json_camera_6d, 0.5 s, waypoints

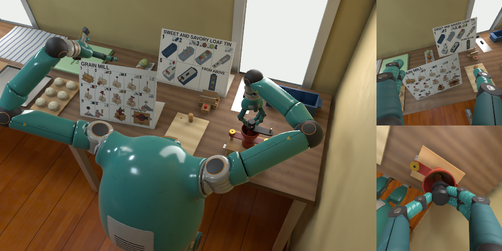R 269 -16 1425, 10 68 72, 97 -22 8, 25, tips 0 -20 145, 12 20 146, -12 22 147. L -355 -301 1333, 37 -17 91, 82 52 -24, 126, tips 0 75 145, 12 -74 147, -12 -74 147. Base. Camera 1338, -4 -63 -77
{"right": {"position": [0.269, -0.016, 1.425], "rotation": [-0.216, -0.695, 0.686, 0.971, -0.224, 0.079], "gripper": 0.025, "thumb": [0.000, -0.020, 0.145], "index": [0.012, 0.020, 0.146], "middle": [-0.012, 0.022, 0.147]}, "left": {"position": [-0.355, -0.301, 1.333], "rotation": [0.436, -0.835, -0.335, 0.818, 0.523, -0.238], "gripper": 0.126, "thumb": [0.000, 0.075, 0.145], "index": [0.012, -0.074, 0.147], "middle": [-0.012, -0.074, 0.147]}, "base": [0.000, 0.000, 0.000]}

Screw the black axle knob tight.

{"right": {"position": [0.270, -0.017, 1.424], "rotation": [0.500, -0.633, 0.590, 0.865, 0.332, -0.377], "gripper": 0.010, "thumb": [0.000, 0.003, 0.134], "index": [0.012, 0.001, 0.140], "middle": [-0.012, 0.002, 0.139]}, "left": {"position": [-0.355, -0.300, 1.332], "rotation": [0.435, -0.835, -0.337, 0.818, 0.522, -0.239], "gripper": 0.126, "thumb": [0.000, 0.075, 0.145], "index": [0.012, -0.074, 0.147], "middle": [-0.012, -0.074, 0.147]}, "base": [0.000, 0.000, 0.000]}
